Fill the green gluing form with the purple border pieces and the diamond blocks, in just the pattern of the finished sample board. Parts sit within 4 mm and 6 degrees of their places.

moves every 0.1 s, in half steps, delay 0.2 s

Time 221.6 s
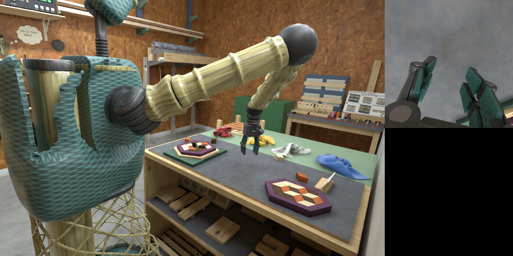C516 R588604517500600501400500497054e575482416

R604498430497512499500e501526442
R604498430499512498500e500526445
R604498430499512498500e499524452
R601498429499510498500e500524458
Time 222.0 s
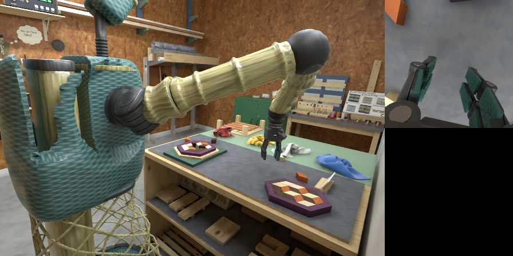C516 R610604502499600500400499507054e576488402

R598500433499508498500e501526464
R586504443499508498500
R569510454
R544510472499504498500
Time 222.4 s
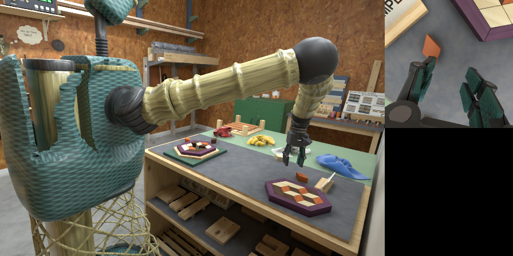C516 R631605487499600500401499513054e576494394

R523512487
R507508497
hold
hold
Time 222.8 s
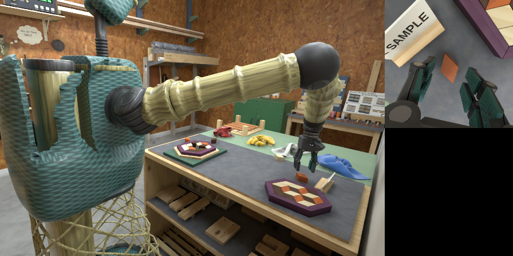C516 R638608482500600500401500515054e576496394

hold
hold
R498510505500498500500
R496522506500498500492
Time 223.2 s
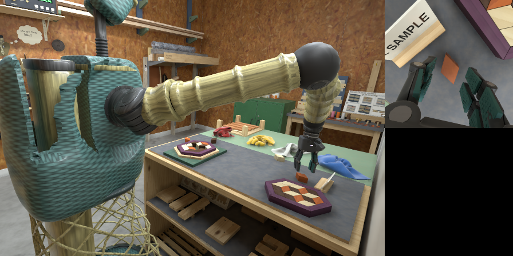C516 R638608482500600500401500515054e576496394

R497530504
R498530501e506516504
R498524501
R498514501
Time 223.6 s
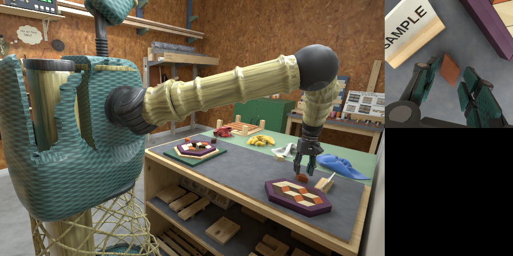C516 R637614483500600500401500514046e578498396

hold
hold
R498498501500500500482
hold
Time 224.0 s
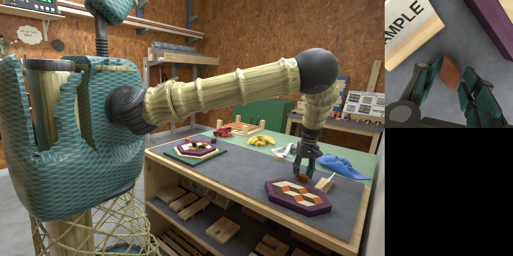C516 R637616483500600500401500514046e578499397

hold
hold
R499496498
R499478498500500500493
R498458501500500500504
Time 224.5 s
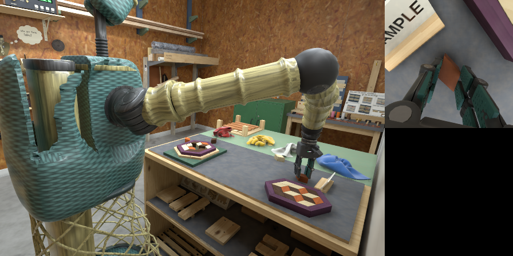C516 R637616483500600500401500514034e578499396

R498444501
R498444501
R498464501e495494489
Re499502494
